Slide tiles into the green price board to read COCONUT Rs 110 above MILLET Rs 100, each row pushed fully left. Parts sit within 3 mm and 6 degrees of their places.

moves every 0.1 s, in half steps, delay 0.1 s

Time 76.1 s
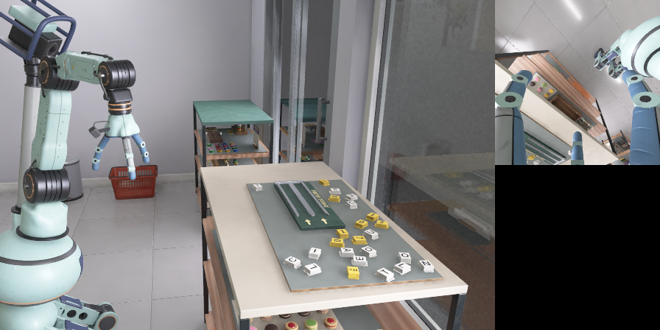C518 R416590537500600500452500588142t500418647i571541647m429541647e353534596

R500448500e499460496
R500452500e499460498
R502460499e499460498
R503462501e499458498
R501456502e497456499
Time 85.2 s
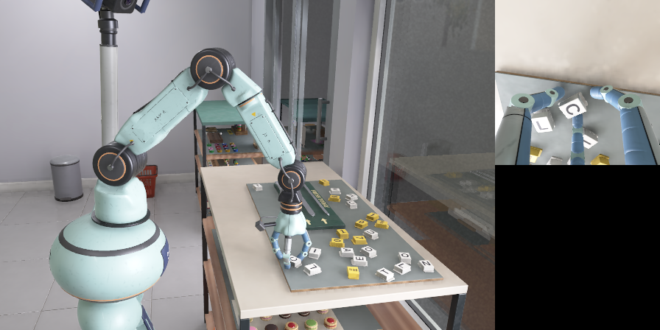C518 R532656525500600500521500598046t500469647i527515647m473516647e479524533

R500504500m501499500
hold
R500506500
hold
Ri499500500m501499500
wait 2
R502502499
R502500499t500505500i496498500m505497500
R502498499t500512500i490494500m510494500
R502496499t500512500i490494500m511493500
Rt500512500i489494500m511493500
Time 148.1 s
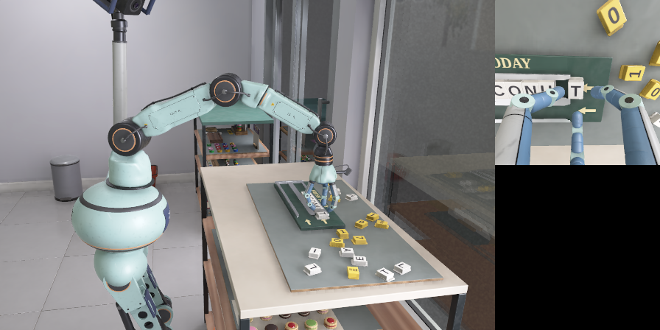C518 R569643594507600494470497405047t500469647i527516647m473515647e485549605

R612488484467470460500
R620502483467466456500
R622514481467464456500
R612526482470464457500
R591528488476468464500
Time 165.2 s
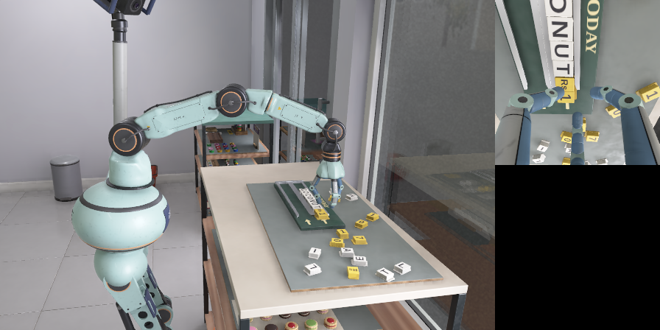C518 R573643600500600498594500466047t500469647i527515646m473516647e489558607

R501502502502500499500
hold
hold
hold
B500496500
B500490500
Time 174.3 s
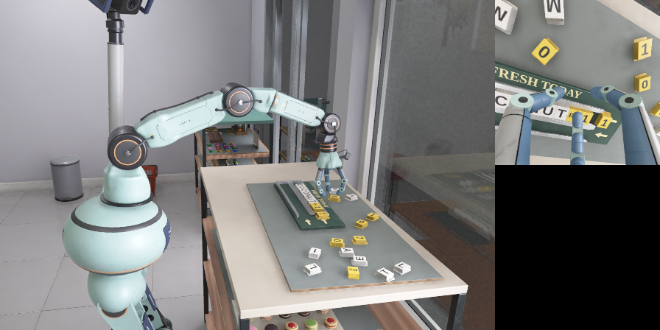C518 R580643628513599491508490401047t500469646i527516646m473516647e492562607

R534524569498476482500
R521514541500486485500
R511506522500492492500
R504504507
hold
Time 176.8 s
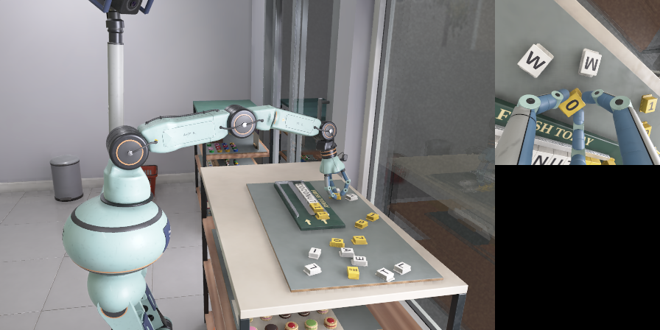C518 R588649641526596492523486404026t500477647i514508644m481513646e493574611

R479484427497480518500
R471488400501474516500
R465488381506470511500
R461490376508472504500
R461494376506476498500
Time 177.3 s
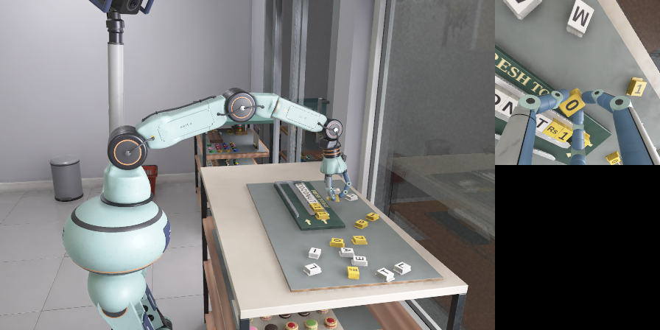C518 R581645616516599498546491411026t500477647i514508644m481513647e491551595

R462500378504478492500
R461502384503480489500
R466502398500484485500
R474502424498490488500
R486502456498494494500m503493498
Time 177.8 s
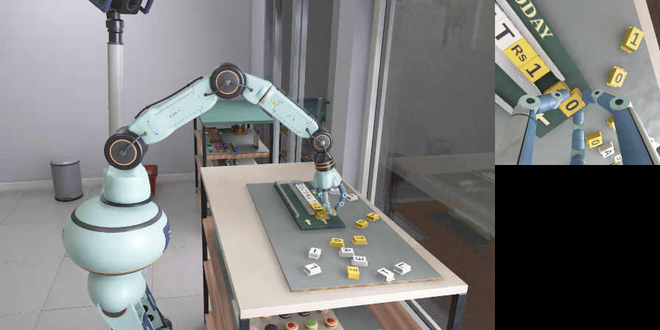C518 R571645584526596505560487421026t500477647i514508644m481513647e484535579

R495502483499498498500
hold
R500500500
hold
hold
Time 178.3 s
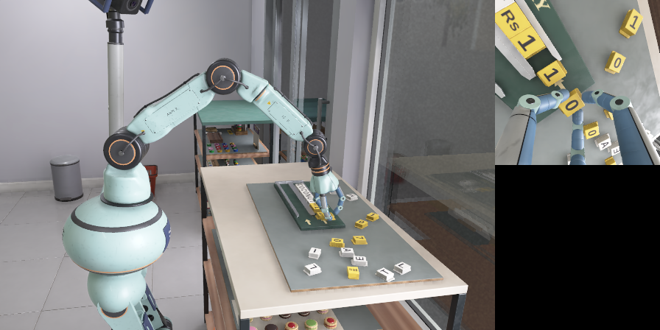C518 R571645582527596505561486422026t500477647i514508644m480512647e483534578

R500506500
R500512500500498500500
R499518498
R499522498500498500500
R499516504
R498510513
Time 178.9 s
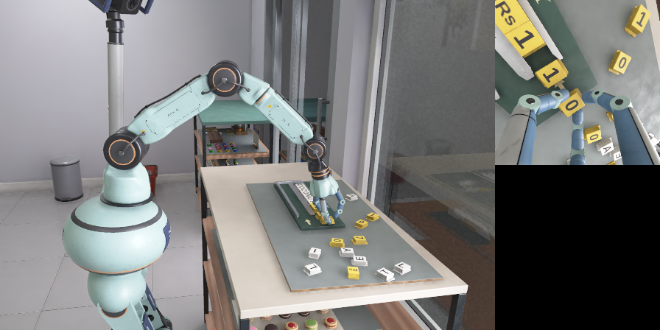C518 R571650581527596505562487423026t500477647i514508644m480512647e485537578

R496506526
R494504535
R495502537
R495500537
R494500533
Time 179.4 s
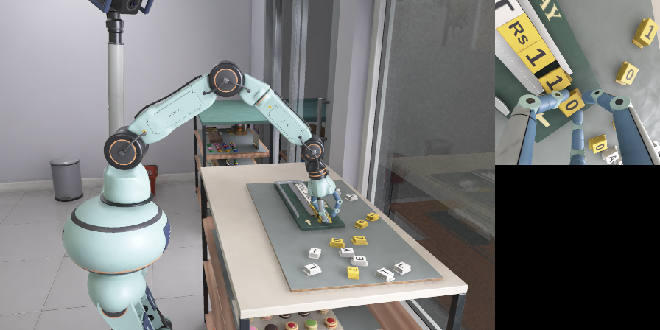C518 R570651590527596505562486423026t500477647i514508644m480512647e484536583

R495502531500498500500t500504498m503495498
R497502518t500501500m501498500
R500502506t500499500i501501500m499500500
R501500502t500496500i503502500m497501500
Rt500494500i505503500m495502500
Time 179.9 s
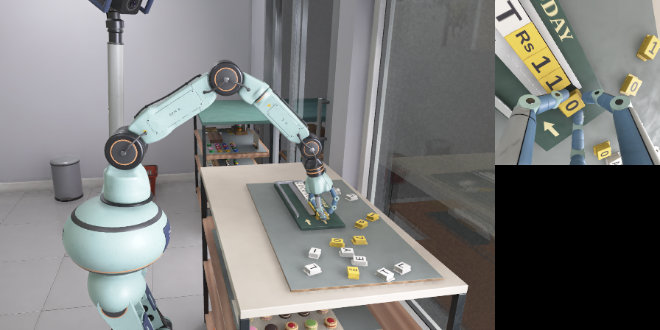C518 R569651595527596505562486423028t500476647i515508644m479513647e484536585

Rt500491500i509505501m493503499
Rt500492500i509505502m495502500
Rt500494500i507504502m498501500
hold
Rt500499500
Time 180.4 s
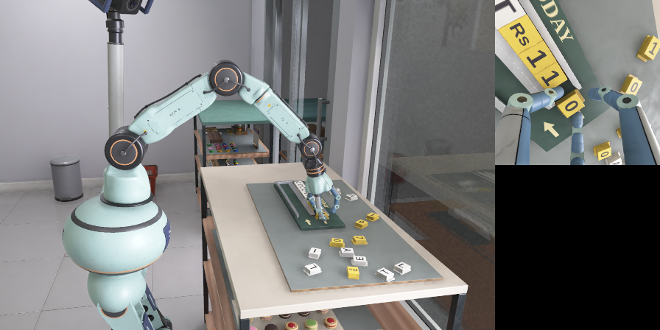C518 R569651595527596505562486423047t500466646i526515646m473516647e484536585

Ri501501500
Rt500501500
hold
Rt500500501i503501501m498501500
R500492500i502501500
R500482500i502501500
R500470500501500502500t500501500
R499462498502496506500
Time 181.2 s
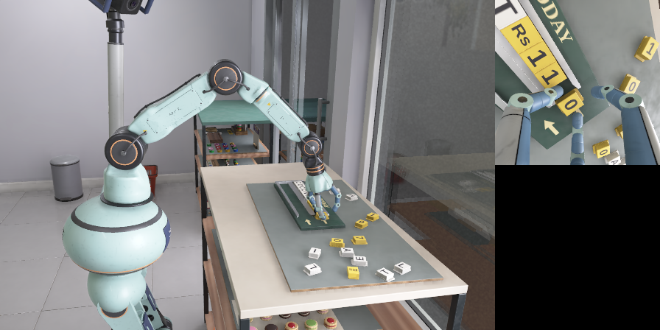C518 R569648595527596505563487423050t500466647i528516646m471517647e483534585

R501472496509488516500
R502488493518480524500
R502500493528472523500
R503502495534470514500
R501512496530476507500
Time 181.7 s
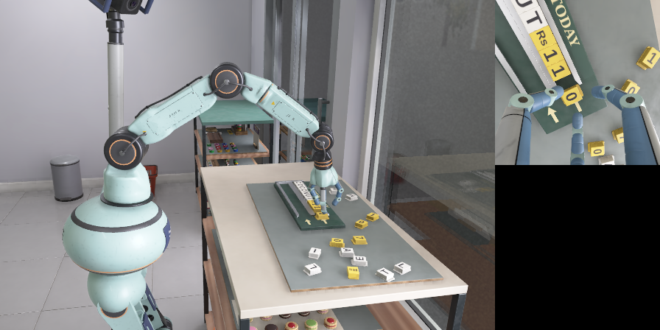C518 R568644594509597523575509435050t500467647i529516646m471517647e488541577

R501522497520484502500
R500524500508492500500
R499522503
R499512509500500500500
R497504518
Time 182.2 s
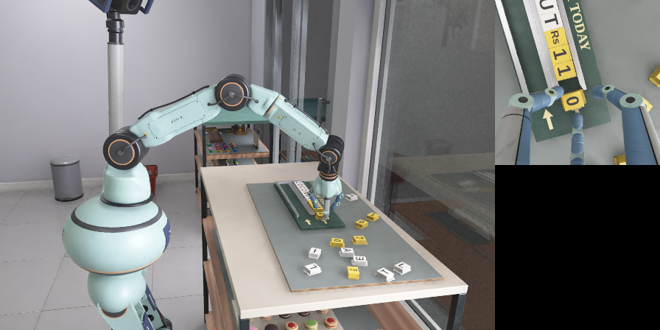C518 R568648595504593536581517445050t500467647i529516646m471517647e490546575

R496502526
R495500531
R494500533
R496500533
R496500533
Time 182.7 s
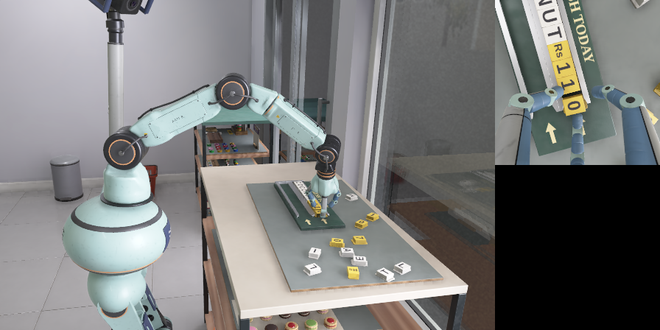C518 R567649602504593535581517445050t500467647i529516646m471517647e490545579

R496500528
R496500520
R497500511
hold
Rm502498499
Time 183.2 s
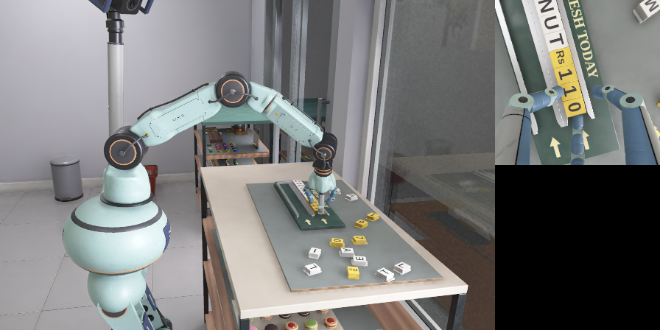C518 R566649608504593535581517445052t500467647i529516646m470518647e489544582

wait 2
R501500497t500504499i497498499m504497499
R501498496t500506498i494497498m506496498
R501488496
R499476498t500504499i496498499m506496499
R503466503t500497501i503501502m501499501
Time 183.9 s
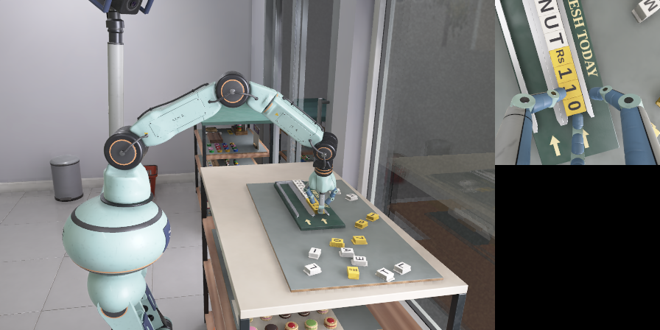C518 R566646607504593536581517445040t500473645i523514645m475515645e489543581

R512464511497500499500
R531470532494498494500
R551482555490498488500i501501500
R571492578486498481500
R582498587486498475500
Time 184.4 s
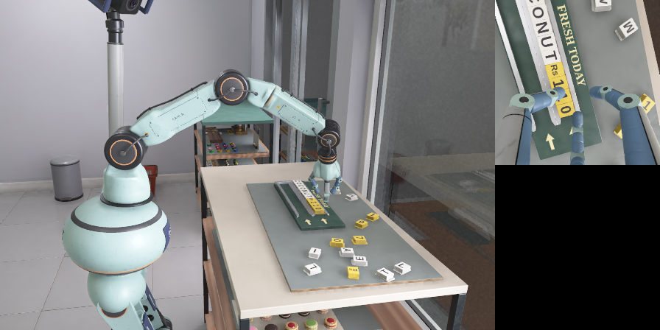C518 R575640616510595530583509445045t500470646i526515647m474515647e490547589

R586510594490500469500
R586522593494500466500
R579530584497500465500
R566530571500500466500
R544522547500500475500
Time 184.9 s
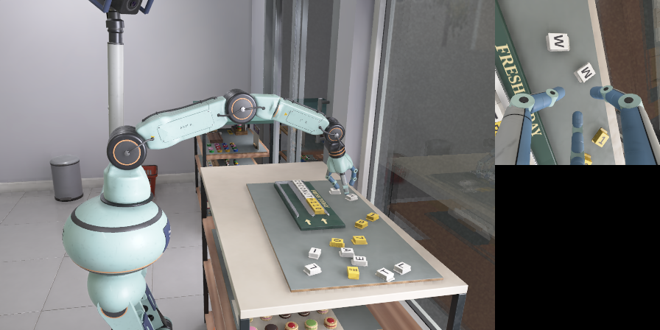C518 R599645641538590524581480445045t500469646i527515646m474515647e495566602

R524514524502500485500
hold
R503502501
R500500500499500498500
hold
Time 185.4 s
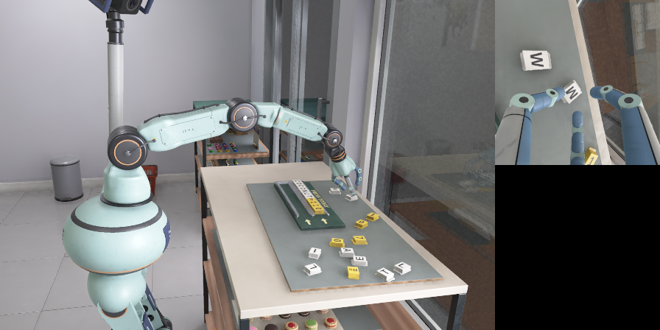C518 R602646645544587524580475445045t500469646i527515646m474515647e495568604

hold
R504506501
R508514504
R513526508
R517530514500498500500
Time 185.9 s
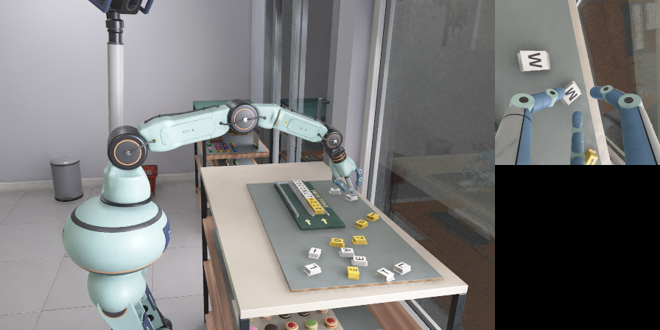C518 R603649646544587524580475445045t500469646i527515646m474515647e496574604

R512526511
R506518505t500505500i495497500m505497500
R503510501t500511500i490494500m511494500
Rt500512500i490494500m511494500
Rt500512500i490494500m511493500
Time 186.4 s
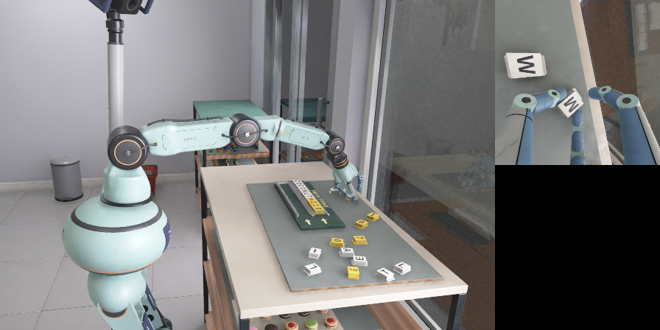C518 R605654647544587524580475446032t500476647i521512647m480512647e497583605

R500500500t500502499i499500499m503496498
Rt500504497i497499498m507492495
R500502500
Rm505493496
Rm504493497
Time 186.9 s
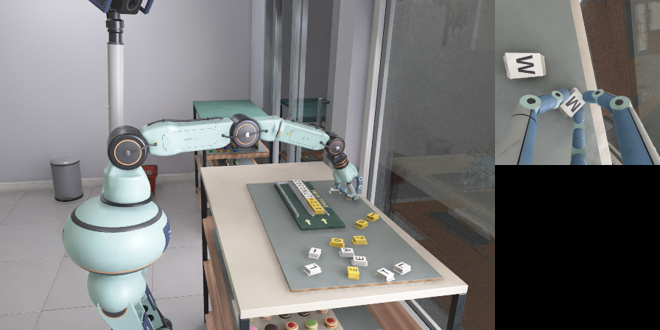C518 R605654647544587524580475446025t500477647i514509645m483513647e497583605

R500496500
R500488500
R500476500
R499464498498498501500
R491464490492488502500m504492497
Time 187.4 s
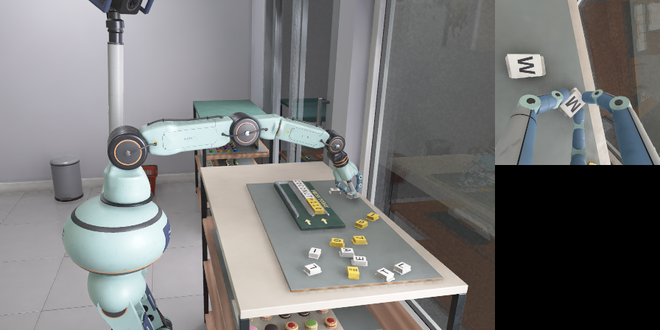C518 R605650647544587524580475446025t500477647i514508645m482513647e496579605

R481474479483472505500
R467484462471454509500
R457488449464436513500
R448486441463422516500
R443488438464416518500
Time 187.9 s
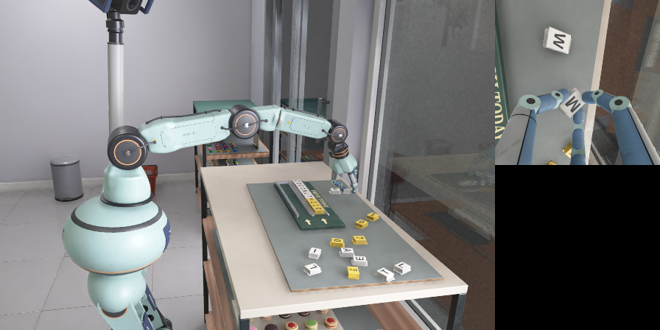C518 R597645638528594518596473489025t500477647i514508645m482513647e496572601

R442490434469412520500
R442492434474410525500m503492498
R442496436481412525500
R442498434487410525500
R442498436494412527500
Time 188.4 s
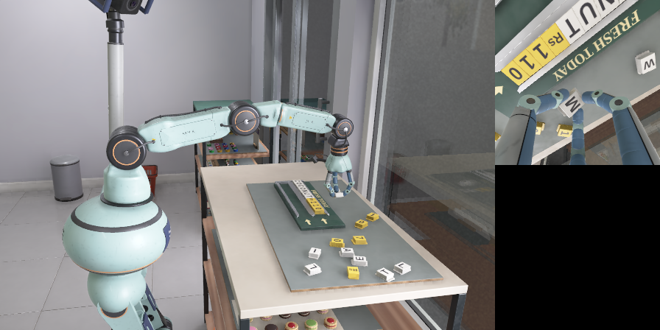C518 R581642620500600506573496569026t500477647i514508645m481512647e497568596

R442502434499412530500
R442504434503412530500
R442506434508414531500
R440508435515414533500
R442510436519418534500
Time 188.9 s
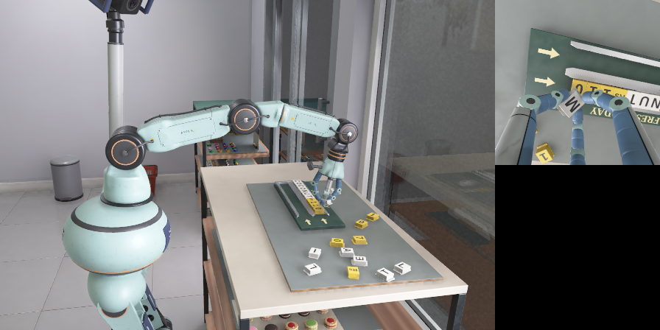C518 R564643602472596497498503600026t500477647i514508645m481512647e498567590

R447510439523426533500
R454508447524436530500
R465506463519454521500
R479504479512472513500
R491502490506488505500
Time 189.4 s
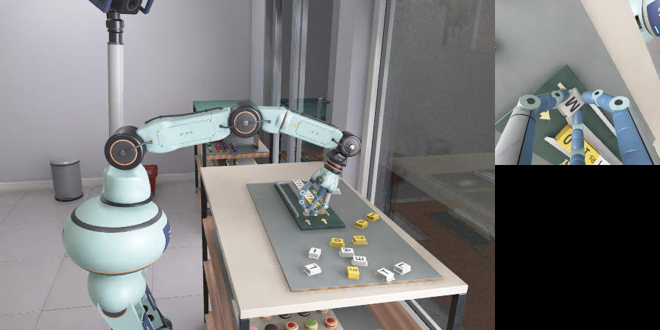C518 R552645588452587493446477581026t500477647i514508645m480512647e498568585

R497502497501496502500
hold
hold
hold
R500506500
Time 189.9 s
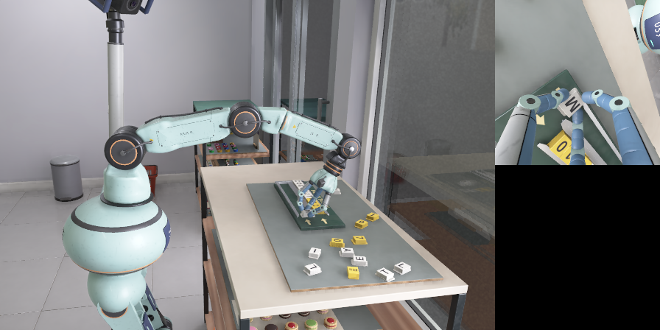C518 R551645587451587492443475579026t500477647i514508645m480512647e498568585

R501512502
R501520504500502500500
R501524504
R500518508
R498510513
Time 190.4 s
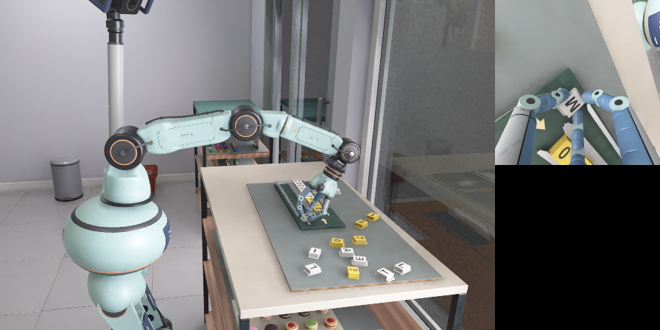C518 R551650588450587492444475579026t500477647i514508645m480512647e499572585

R496506520
R497504524t500504499m504495498
R499502517t500501500m501498500
R498502507t500499500i501501500m499500500
Rt500497500i503502500m497501500
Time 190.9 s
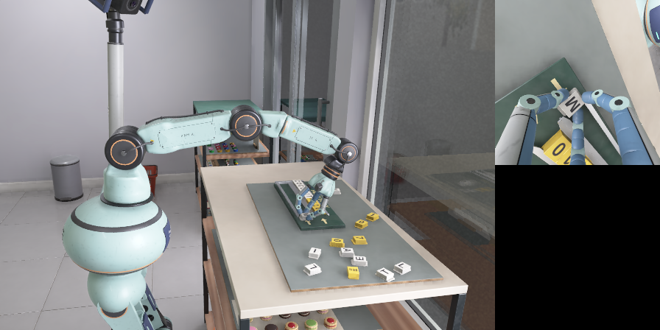C518 R551650592451587492444475579027t500476647i514509645m480513648e499571587

R500502500t500495500i505503501m495502500
Rt500491499i510505501m491504499
Rt500490499i509505501m493503499
Rt500491500i507504501m494502499
Ri504502501
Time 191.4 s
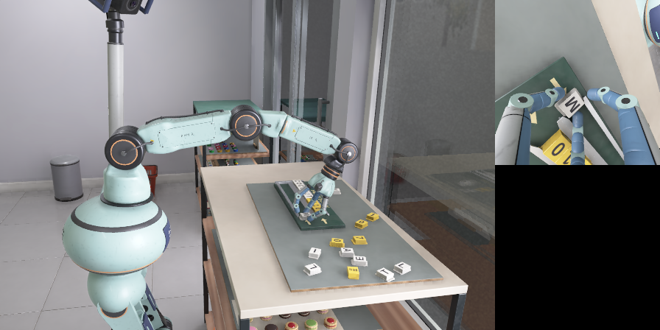C518 R551650593451587492444475579047t500467645i525515646m472516646e499571587

Rt500499501m498500500
Rt500501500i497498499m504498499
Rt500502500i495497498m506496499
Rt500502500
Rt500502500m504498499
R500494500t500500501i505503501m496502501
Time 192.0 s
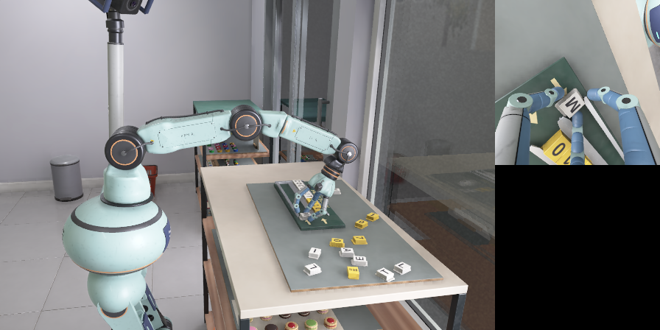C518 R551651592451587492444475579039t500469645i521513645m477513645e499571587

R500484500i506503502
R499470498
R500462494502500499500i502501501
R500468475503500497500
R501476451505500496500
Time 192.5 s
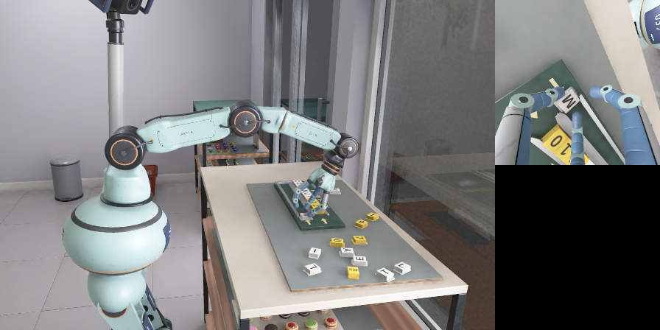C518 R551643590452587493444475579046t500469646i527515647m473515646e498566586

R501482424509500489500
R502484399510500480500
R502490386511500474500
R501502384509502468500
R502514386503502463500
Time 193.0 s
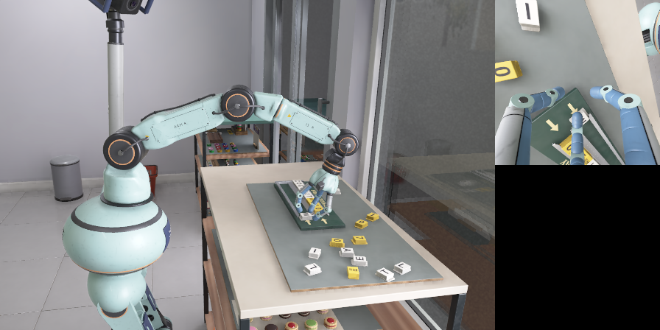C518 R552641567466594501440477577046t500469646i527515647m473515646e491548570

R501522389498502461500
R501526403497502463500
R499526418494502468500
R501518449496502480500
R501508477497502490500
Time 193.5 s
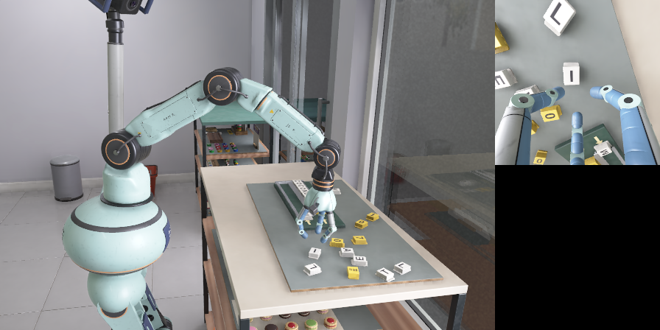C518 R553647540498600501438498578046t500469646i527515647m473515646e484538559

R501504491
hold
hold
hold
R501514502
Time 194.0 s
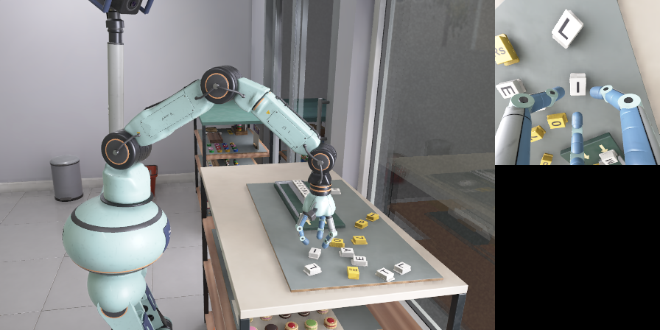C518 R554648539500600500438500579046t500469646i527515647m473515646e483538558

R501528502
R501532502500498500500
R501530502t500505500i495497500m504498500
R500520500t500511500i489494500m510495500
R500510500t500512500i489494500
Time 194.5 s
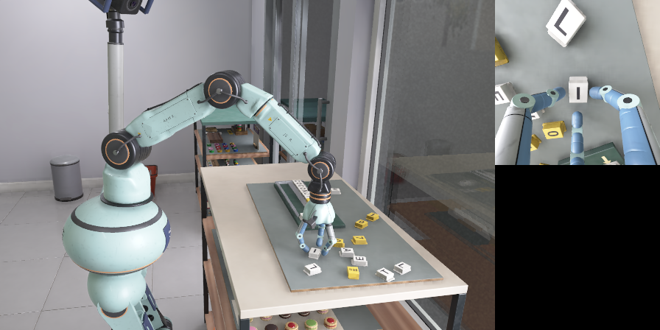C518 R554655539500600500438500578037t500474646i522513647m477513646e486542558

Rt500512500i489494500m510494500
Rt500498499i500499499m510494500
Rt500504497i494495496m502499498
Rt500506497i492493495m500500498
Rt500508498m500500498
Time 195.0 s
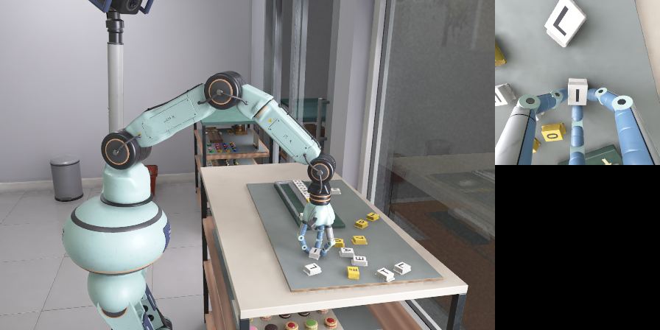C518 R554655539500600500438500578025t500477647i519513647m486508645e486542558

Ri493493497
R500498500
R498490501
R499480503
R501468502500502500500
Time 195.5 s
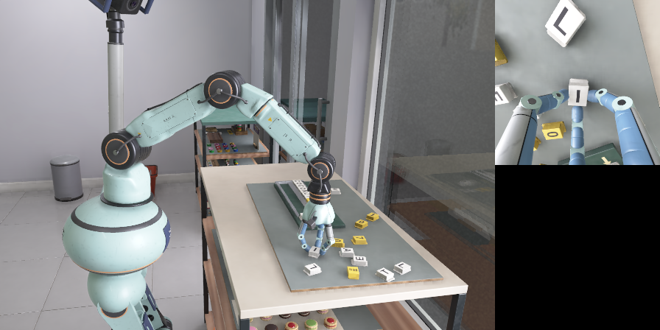C518 R554653539500600500438500578024t500478647i518514647m487508644e485540558

R503468516500512500500i494491497
R504476539500528500500
R506486565501546502500
R511488587501564502500
R511490601499574503500
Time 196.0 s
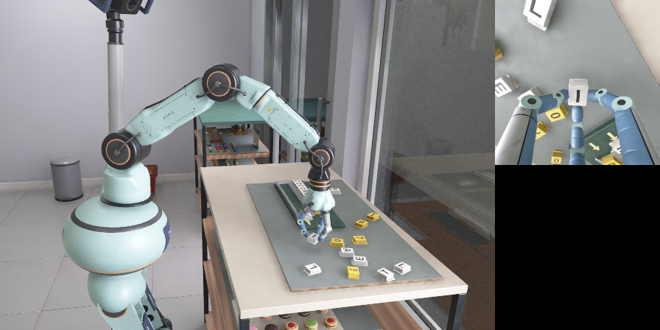C518 R555647552499600500467500594024t500478647i518513647m487508644e484536565

R511494610498580501500
R511496601499576498500
R511498589501566497500
R508500567501550497500
R504502539502530499500
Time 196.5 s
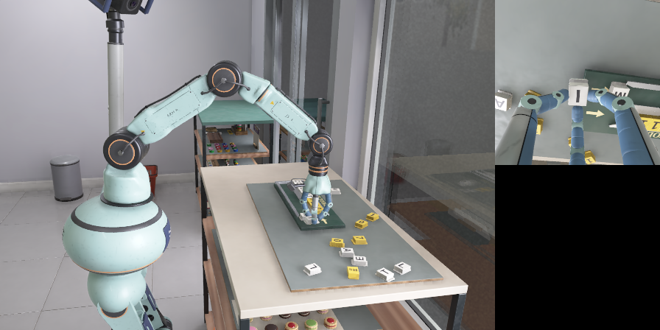C518 R557646578500600499530501595024t500478647i518513647m487508644e484536578

R501500516502514499500
Ri495490497
R500500500
hold
hold
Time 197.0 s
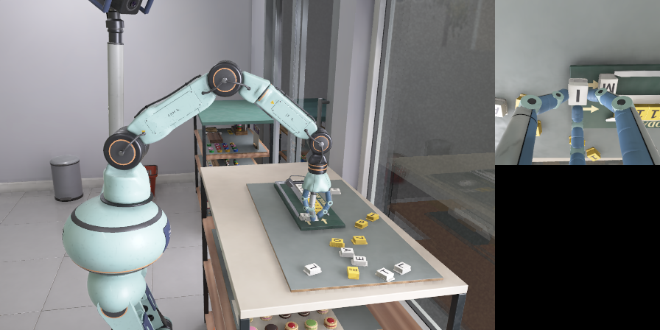C518 R557646580500600500536500593025t500478647i519513648m487508644e484536579

R499506498500496500500
R499512498500492500500
R499520498500492500500
R500524500500492500500
R499518504
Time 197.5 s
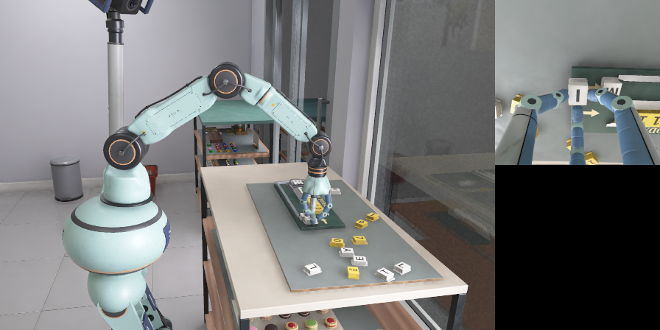C518 R557650580500600500530500595025t500478647i520512648m487508644e486538579

R500510513
R497504524
R494502533
R493502538
R495502537
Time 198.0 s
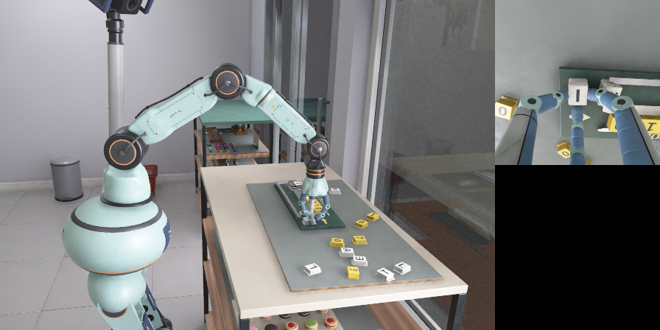C518 R556652587500600500530500595025t500478647i520512648m487508644e486538582

R496502533
R495502531t500505498i495494497
R497502518t500502499i498498499
R500502506t500499500i501501500m499501500
Rt500497500i503501500m497502500
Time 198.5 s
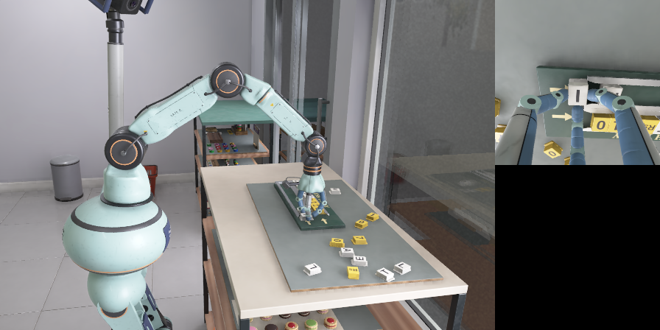C518 R555652593500600500530500595027t500476647i520514648m487508644e485538585

Rt500495500i505502500m495503500
Rt500491499i509503499m490506501
Rt500494499i506502499m490506502
Rt500497500m492504502
R500500500i501500500m495502501
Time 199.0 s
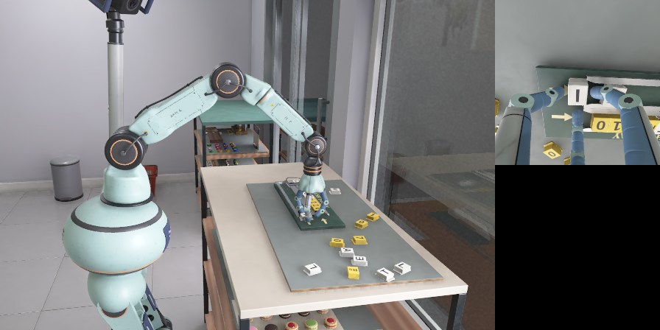C518 R555652593500600500530500595045t500468646i527516647m476514646e485538585

Rt500501500i499500500
hold
hold
R500492500m500501500
R500484500
R502470499
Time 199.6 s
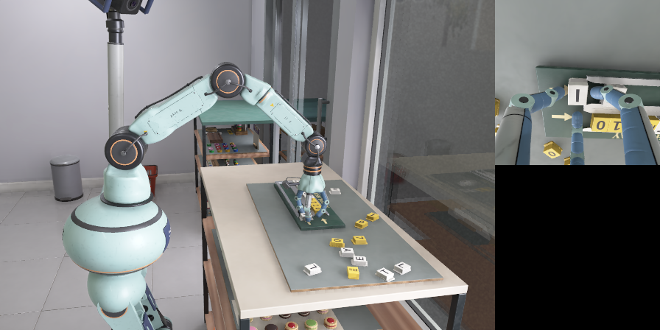C518 R555651593500600500530500595046t500469647i527516647m474515646e485537585

R506462498500498500500
R523462495502494499500
R548470491504490499500
R577474486507482496500
R599478481508476491500
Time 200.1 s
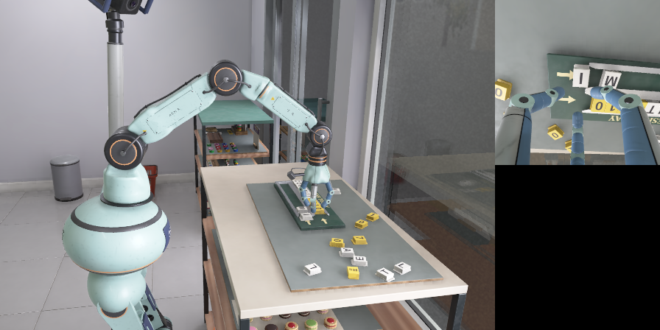C518 R566641591502600503522496598046t500469647i527516647m474516646e487540583

R609490478508472485500
R609504478509472481500
R596514480508474479500
R579518484505478477500
R551514490503484482500
